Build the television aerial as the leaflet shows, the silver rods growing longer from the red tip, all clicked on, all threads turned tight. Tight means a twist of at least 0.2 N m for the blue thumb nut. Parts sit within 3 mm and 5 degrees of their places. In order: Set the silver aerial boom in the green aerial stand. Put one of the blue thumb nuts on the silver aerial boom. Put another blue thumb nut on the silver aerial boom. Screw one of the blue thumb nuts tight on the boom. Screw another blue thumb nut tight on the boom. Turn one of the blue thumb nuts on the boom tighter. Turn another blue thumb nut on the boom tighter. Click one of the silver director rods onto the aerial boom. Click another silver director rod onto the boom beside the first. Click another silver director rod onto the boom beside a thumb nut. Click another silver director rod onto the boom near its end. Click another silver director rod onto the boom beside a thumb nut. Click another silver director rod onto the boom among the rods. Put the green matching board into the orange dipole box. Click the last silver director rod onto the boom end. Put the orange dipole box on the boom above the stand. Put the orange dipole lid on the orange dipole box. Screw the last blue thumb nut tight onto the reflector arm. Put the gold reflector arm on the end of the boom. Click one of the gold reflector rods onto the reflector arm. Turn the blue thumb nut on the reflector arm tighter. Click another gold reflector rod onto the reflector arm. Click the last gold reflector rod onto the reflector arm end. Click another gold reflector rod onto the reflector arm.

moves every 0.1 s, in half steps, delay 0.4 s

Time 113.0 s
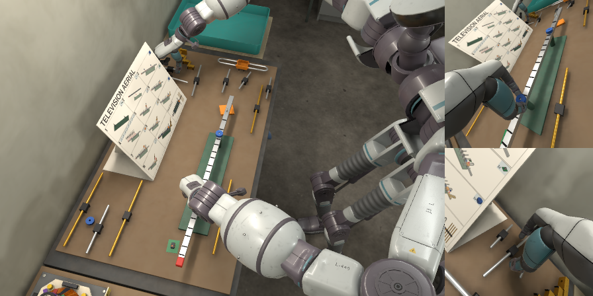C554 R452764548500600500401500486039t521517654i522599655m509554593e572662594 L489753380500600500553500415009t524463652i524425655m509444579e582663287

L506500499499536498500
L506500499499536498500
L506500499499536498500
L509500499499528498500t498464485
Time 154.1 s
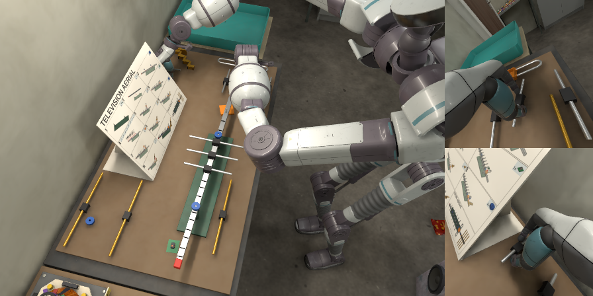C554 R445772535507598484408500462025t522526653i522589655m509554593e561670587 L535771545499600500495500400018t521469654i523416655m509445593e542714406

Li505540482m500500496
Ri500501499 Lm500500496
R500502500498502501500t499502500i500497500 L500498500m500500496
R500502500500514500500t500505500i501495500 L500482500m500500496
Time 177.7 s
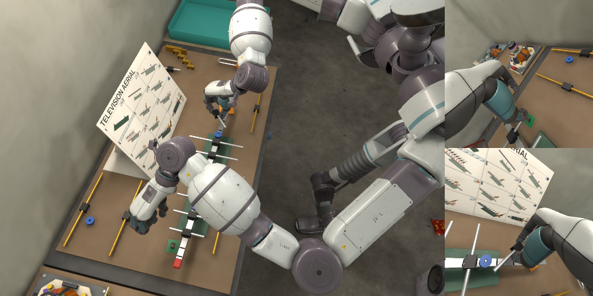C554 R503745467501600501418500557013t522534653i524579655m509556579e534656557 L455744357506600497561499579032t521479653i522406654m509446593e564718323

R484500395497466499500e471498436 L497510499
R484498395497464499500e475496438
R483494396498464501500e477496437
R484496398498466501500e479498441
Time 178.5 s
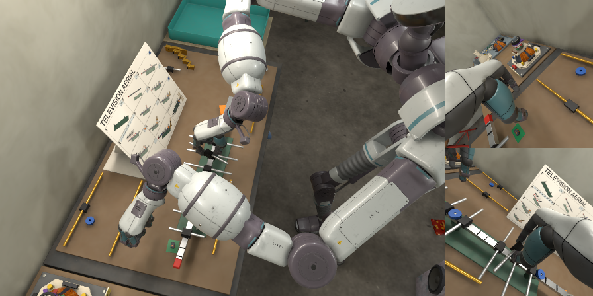C554 R496744421501600501400501507014t522533653i524579655m509556579e520654525 L449751354500600500551500586032t521479653i522406654m509446593e564721325

R493528481497490502500
R498524497498496501500
R499512503
hold
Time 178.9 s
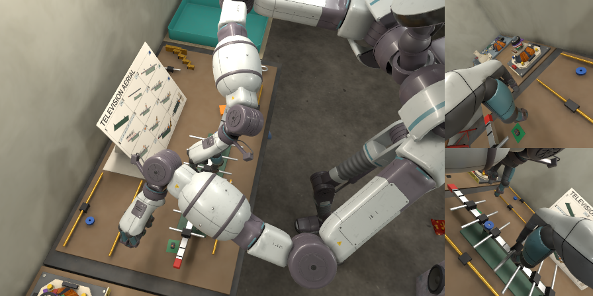C554 R494746403501600501401501486014t522533653i524579655m509556579e517656515 L449751353500600500551500586032t521479653i522406654m509446593e564721325

hold
hold
hold
hold
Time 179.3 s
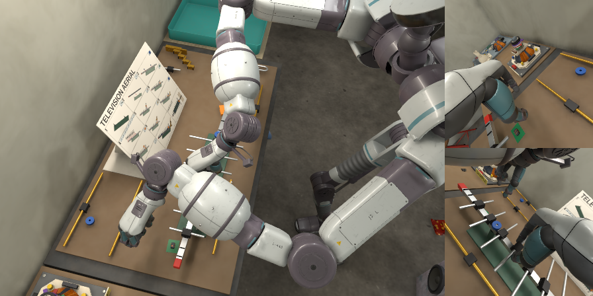C554 R493750402500600500402500483014t522533653i524579655m509556579e517658515 L449751354500600500551500586032t521479653i522406654m509446593e564721325

R503500501
hold
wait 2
Li499498501
Lt500507501i499490502
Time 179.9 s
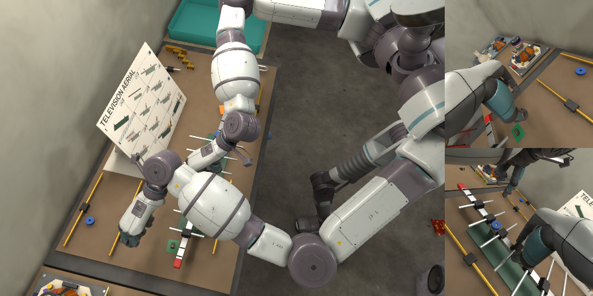C554 R494750402500600500401500483014t522533653i524579655m509556579e517658516 L449751354500600500551500586032t521479653i522406654m509446593e564721325

Lt500519501i499478501
Lt500528500i500472498
Lt501527497i501476496
Lt501517497
hold
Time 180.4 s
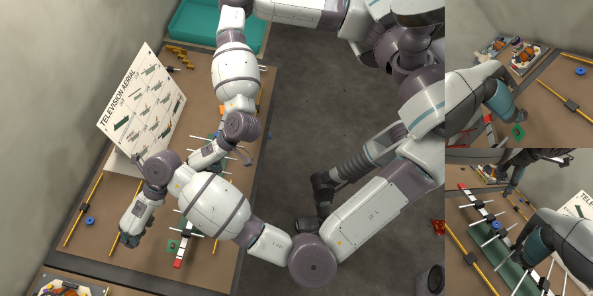C554 R493750402500600500401500483014t522533653i524579655m509556579e517658516 L449751354500600500551500586046t521486655i521394656m509446593e564721325

hold
hold
hold
hold
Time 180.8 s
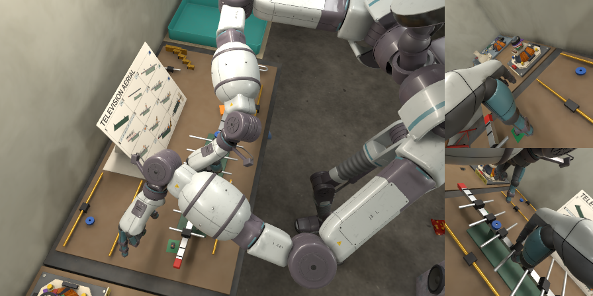C554 R493750402500600500401500483014t522533653i524579655m509556579e517658516 L449751354500600500551500586085t522514652i522371652m509446593e564721325

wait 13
R498506501500498500500
R497512502500496500500
R497516502
R498512501
R500512500
R502512499
R502516499
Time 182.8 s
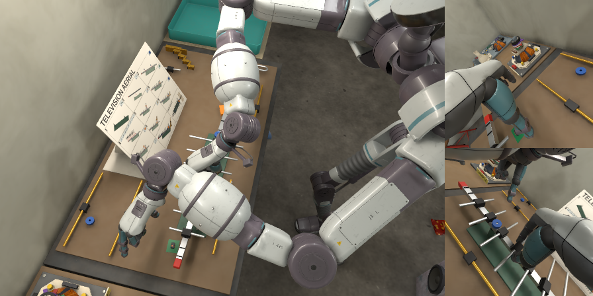C554 R493752403500600500402500481014t522533653i524579655m509556579e517659516 L449751354500600500551500586085t522514652i522371652m509446593e564721325

R500520500e500506496
R501524502
R501530502
R501532502t505543482i508458480
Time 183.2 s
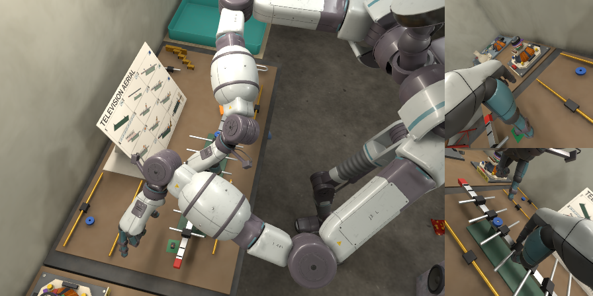C554 R493755402500600500402500481014t522533653i524579655m509556579e517661516 L449751354500600500551500586085t522514652i522371652m509446593e564721325

hold
hold
hold
hold
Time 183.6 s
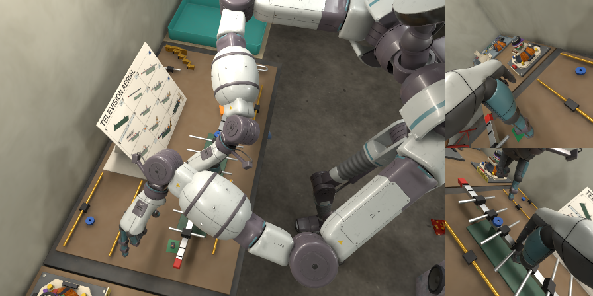C554 R493755402500600500402500481014t521534653i523579655m509556579e517661516 L450751354500600500551500586085t522514652i522371652m509446593e564721326

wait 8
R501514502t504537487i507463485 L502502499499496498500t500494501i500507502
R501502502t502516496i503484495 L509502499497492495500t500491501i500512502
R501500502t500499500i500499500 L515504502496490493500t500489501i500514502
R501498502i500501500 L518506503495490491500t500489500i500512500
R503482501e500484500 L521512504496488489500t500489500i500510500
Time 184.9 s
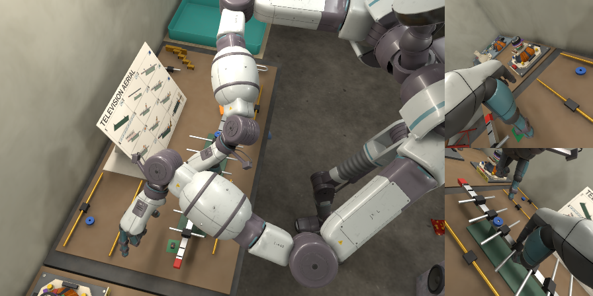C554 R493755402500600500402500482014t521534653i523580655m509556579e517661516 L450751354500600500550500586083t522512652i522372653m509446593e564721326

R502464503t501500500e501472506 L523516503496486489500t500489500i500510499
R505452516t501499500i500499499e506466518 L523520503496486489500t500490500i500510494
R514456531t500495500i499505499m500499503 L520522502495486487500t500490495i501510488e489490509
R528470558500498500500t500493500i499509500m500499507 L518526503495486487500t501489487i502509484e478448483
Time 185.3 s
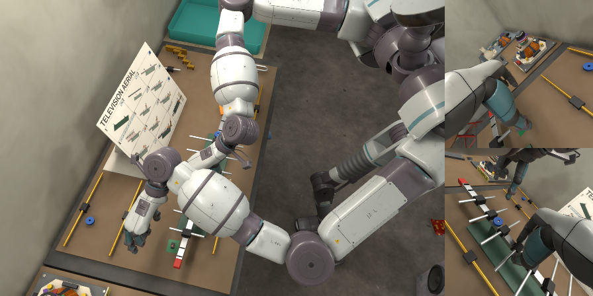C554 R493754402500600500402500481018t520531653i523583656m509556579e517660516 L454752354507600497543500590059t522498653i522389655m509446593e563722328

R534486585t500491500i498510500m500500507 L520526502495486487500t502490483i503509487e474424469
R531494600500498500500t500491500i499510500m500500508 L522520498497486488500t502493486i502504493e473416470
R528500606t500492500i499509500m500500507 L526518501499486487500t501494492i501504498e474422480
R519504610501498497500t500495500 L527516498497484488500t500495497i500503500e477432488
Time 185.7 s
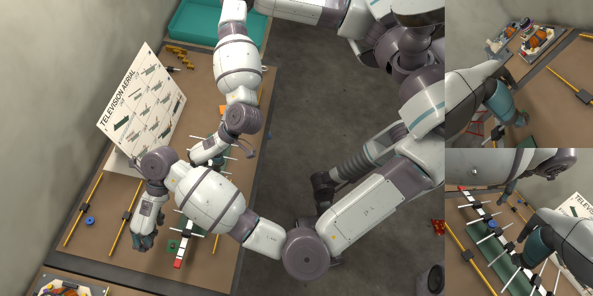C554 R496745409500600500402500480023t521527653i522587655m509555582e519654524 L459757355516599495533500594038t522483648i523404642m509446593e560718328

R507504610501496497500t500498500m500500503 L523516500497486488500t500497499i500503500e477444497
R496506611 L521520499499488487500e481458504
R488504609500498500500 L516518500500488488500t500499500e485472509
R485504609500498500500 L512516500500492493500i500502499e491484508
